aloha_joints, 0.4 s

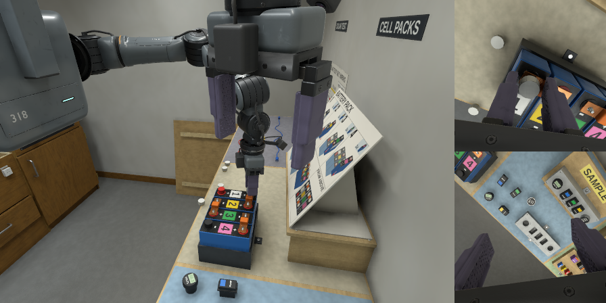R joints 133 12 -139 62 -78 56 -110, 604 -217 452, 2 6 -100, 85 -53 -1, 94. L joints 94 20 -112 77 -71 9 -16, 561 142 131, 0 0 -100, 29 -96 0, 31. Torso joints 773. Base. Camera 621 -468 563, -19 87 -45, 98 20 -2
[1.649, 0.354, -1.958, 1.343, -1.233, 0.150, -0.278, 0.33, 2.330, 0.216, -2.420, 1.080, -1.353, 0.970, -1.922, 1.00, 0.773, 0.000, 0.000, 0.000]

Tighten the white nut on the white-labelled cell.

[1.645, 0.353, -1.951, 1.337, -1.240, 0.148, 0.677, 0.33, 2.329, 0.217, -2.418, 1.082, -1.352, 0.967, -1.921, 1.00, 0.775, 0.000, 0.000, 0.000]
